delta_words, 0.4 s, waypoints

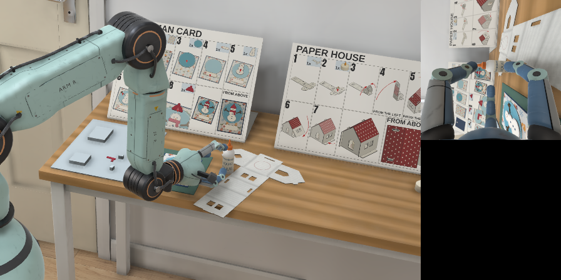R 67 946 1527, 68 15 71, -36 92 14, 56, tips 0 -36 147, 31 18 147, -31 18 146. Base. Camera 1014, 3 50 86, 100 -5 0

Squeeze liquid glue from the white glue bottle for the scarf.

R right 11 down 6 away 12 tipaway 0 open 1i500501500m500500500 B500500500
